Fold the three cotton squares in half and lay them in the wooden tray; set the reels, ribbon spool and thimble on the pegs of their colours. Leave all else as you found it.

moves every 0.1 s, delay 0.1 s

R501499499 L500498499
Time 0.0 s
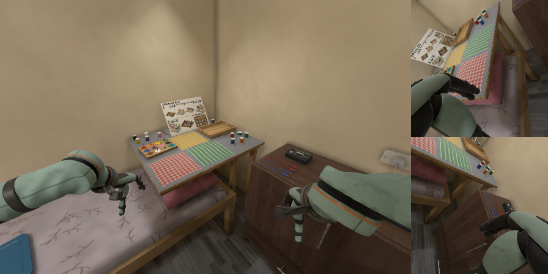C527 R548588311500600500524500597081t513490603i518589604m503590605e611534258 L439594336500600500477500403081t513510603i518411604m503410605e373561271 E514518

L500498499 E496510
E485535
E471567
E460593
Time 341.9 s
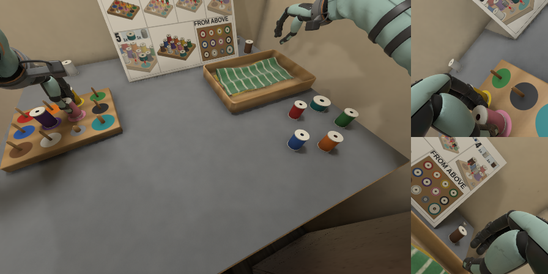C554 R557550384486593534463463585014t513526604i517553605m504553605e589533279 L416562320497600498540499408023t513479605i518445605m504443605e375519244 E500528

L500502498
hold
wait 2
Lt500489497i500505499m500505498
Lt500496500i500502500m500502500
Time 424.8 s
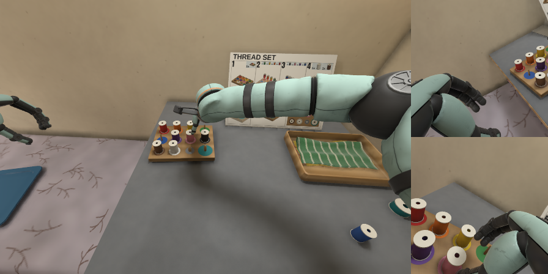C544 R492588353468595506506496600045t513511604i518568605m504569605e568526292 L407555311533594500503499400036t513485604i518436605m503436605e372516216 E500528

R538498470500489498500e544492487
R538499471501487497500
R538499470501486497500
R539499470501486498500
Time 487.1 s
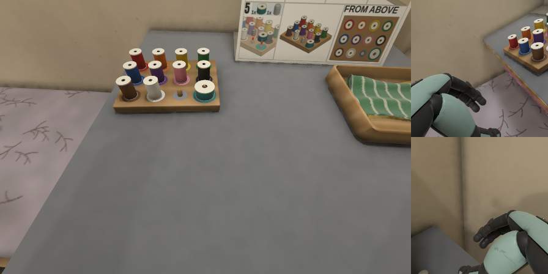C557 R643541347481575563596500529036t513515604i518564605m504564605e624526239 L406537285532595501504499400036t513485604i518436605m503436605e381497188 E500528

R497500505499491498500t500506500i500496500m500498500
R497500505499490498500t500499500i500500501m500498500
R497501506499491498500i500500501
R497501506499491498500i500501500
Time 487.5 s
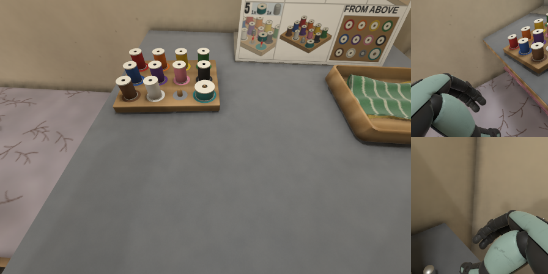C557 R642542350475577559591498542031t513519604i518562606m504563605e623527242 L406537285532595501504499400036t513485604i518436605m503436605e381497188 E500528

R497502506499490498500
R496502507499490498500
R496503507499491498500
R496504507499491497500
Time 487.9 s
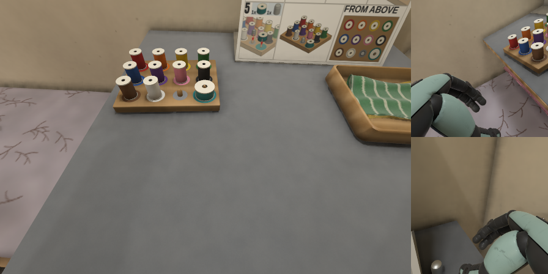C557 R641543353469578554584496554033t513517604i518562606m504562605e622529245 L406537285532595501504499400036t513485604i518436605m503436605e381497188 E500528

R497503507499490497500
R496503507498490498500
R495505507498491498500
R495505507499491498500
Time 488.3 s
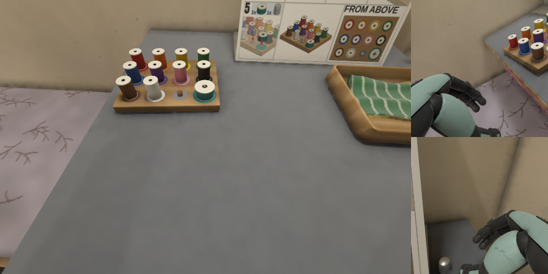C557 R639546357464581546574495567033t513517604i518562605m504562605e618531252 L406537285532595501504499400036t513485604i518436605m503436605e381497188 E500528

R495505508500491497500
R495507508500492497500
R495509508500492497500
R495509507500493497500
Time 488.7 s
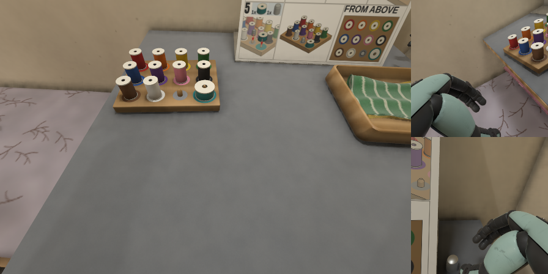C557 R637550361461583540564493577033t513517604i518562605m504562605e614533258 L406537285532595501504499400036t513485604i518436605m503436605e381497188 E500528

R496507506500495498500
R496505504500496498500
R496504502500497499500
R498501500
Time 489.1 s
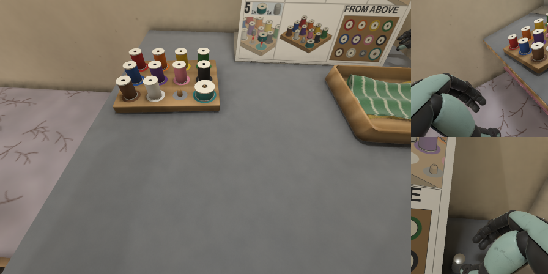C557 R635553363461584537557491581033t513517604i518562605m504562605e611534261 L406537285532595501504499400036t513485604i518436605m503436605e381497188 E500528

hold
hold
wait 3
R499499497
hold
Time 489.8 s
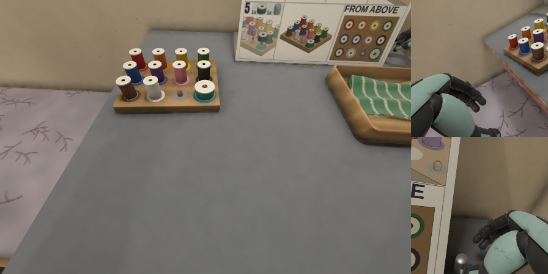C557 R635554364461584536557491582033t513517604i518562605m504562605e610534262 L406537285532595501504499400036t513485604i518436605m503436605e381497188 E500528

hold
hold
R498499499500499500500
R498500499
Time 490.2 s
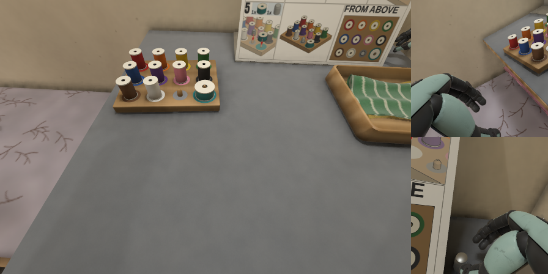C557 R635554364461584536557491582033t513517604i518562605m504562605e610534263 L406537285532595501504499400036t513485604i518436605m503436605e381497188 E500528

R497501499
R497501499
R497502500
R497502500
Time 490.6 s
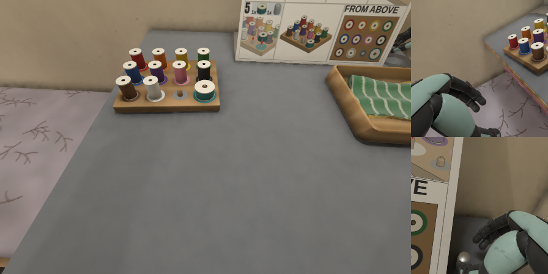C557 R634555364460584536556491582033t513517604i518562605m504562605e610535263 L406537285532595501504499400036t513485604i518436605m503436605e381497188 E500528

R498502500
R497502499
R497503499
R498503499
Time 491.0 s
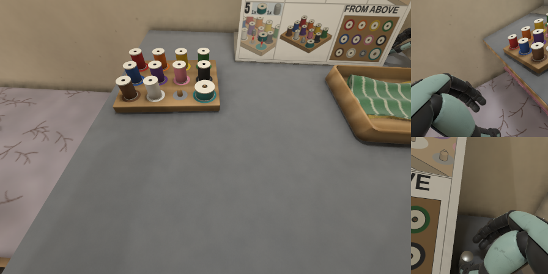C557 R634557365460584536556491582033t513517604i518562605m504562605e609536263 L406537285532595501504499400036t513485604i518436605m503436605e381497188 E500528

R497503500
R497504500
R497504499
R497503499
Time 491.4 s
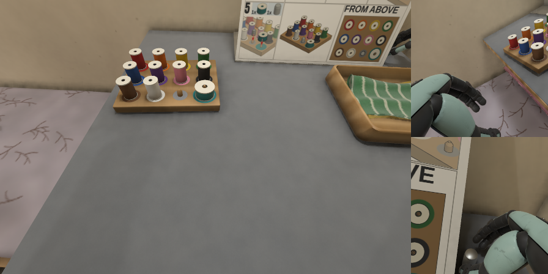C557 R633559366460584536556491582033t513517604i518562605m504562605e609537263 L406537285532595501504499400036t513485604i518436605m503436605e381497188 E500528

R497503499
R498502499
hold
hold
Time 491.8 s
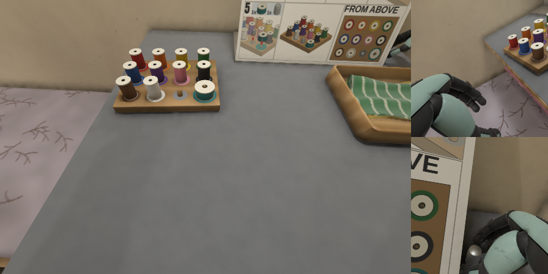C557 R632561366460584536556491582033t513517604i518562605m504562605e609538263 L406537285532595501504499400036t513485604i518436605m503436605e381497188 E500528

Rt500501500i500498500m500499500
Rt500505500i500494500m500495500
hold
Ri500494500m500495500
Rt500504500i500494500m500495500
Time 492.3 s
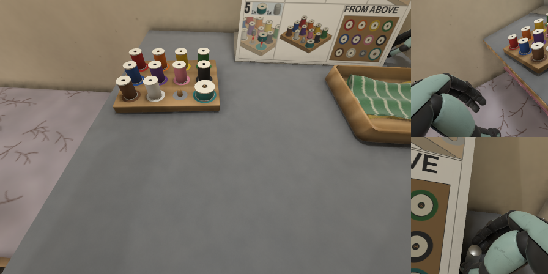C557 R632561366460584536556491582025t513520604i518558606m504558605e609538263 L406537285532595501504499400036t513485604i518436605m503436605e381497188 E500528

Ri500494500m500495500
Rt500504500i500494500m500495500
Rt500504500i500494500m500495500
Rt500499500i500498499m500495500
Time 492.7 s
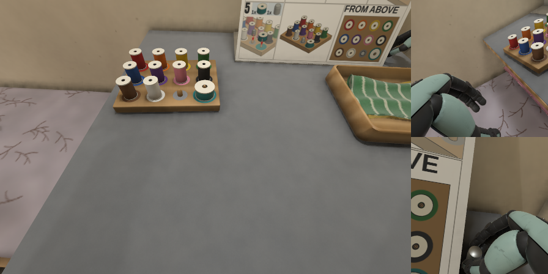C557 R632561366460584536556491582015t513524604i518551606m504552605e609538263 L406537285532595501504499400036t513485604i518436605m503436605e381497188 E500528

Rt500502500i500497499m500500499
Rt500507498i500495498m500500499
Rt501512497i500493498m500499499
hold
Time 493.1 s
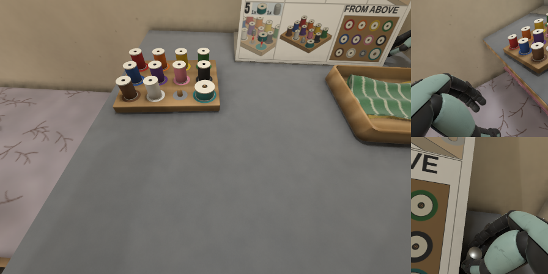C557 R632561366460584536556491582014t513523605i518549605m504551605e609538263 L406537285532595501504499400036t513485604i518436605m503436605e381497188 E500528

Rt501508498i499495499m500497499
Rt500506499i499496499
hold
hold
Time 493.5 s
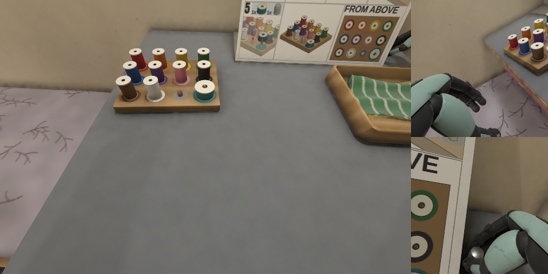C557 R632561366460584536556491582012t513525604i518548606m503551605e609538263 L406537285532595501504499400036t513485604i518436605m503436605e381497188 E500528

R501491496
R504483493
R506480491
R506482489
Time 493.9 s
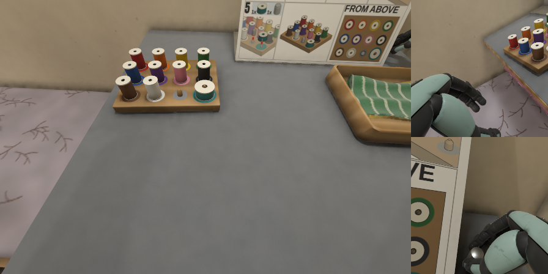C557 R634557365460584536556491582012t513525605i518548606m503551605e610536263 L406537285532595501504499400036t513485604i518436605m503436605e381497188 E500528

R504484488
R502485487e508495490
R501485485e511494487
R500485483e512494485
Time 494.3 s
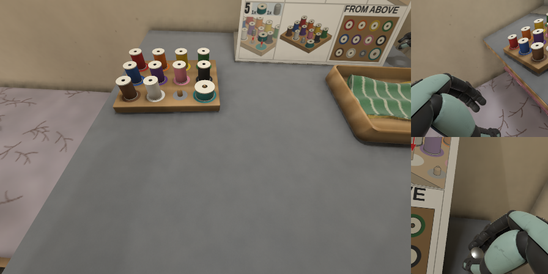C557 R636551360461585536556491582012t513525605i518548606m503551605e615533257 L406537285532595501504499400036t513485604i518436605m503436605e381497188 E500528

R500487482t501507498
R498488482500499500500t501508497i500495498
R493491481498499500500t501509497m500496499
R488494480496499500500
